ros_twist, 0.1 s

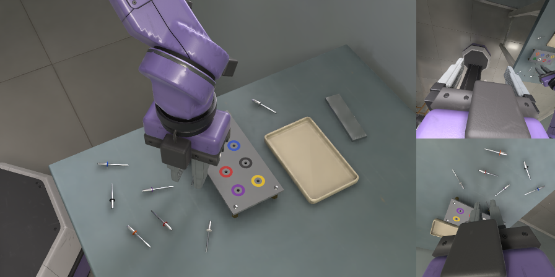R 403 -461 895, 0 0 -100, -66 75 0, 22. L 504 -80 1157, 0 0 -100, 0 -100 0, 94. Camera 247 -810 1499, 27 52 -81, 88 -47 0

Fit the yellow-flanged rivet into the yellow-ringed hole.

right_twist: {linear: {x: 0.011, y: 0.007, z: -0.044}, angular: {x: 0.00, y: 0.00, z: 0.00}}
right_gripper: {position: 0.011}
left_twist: {linear: {x: 0.000, y: 0.000, z: 0.000}, angular: {x: 0.00, y: 0.00, z: 0.00}}
left_gripper: {position: 0.094}
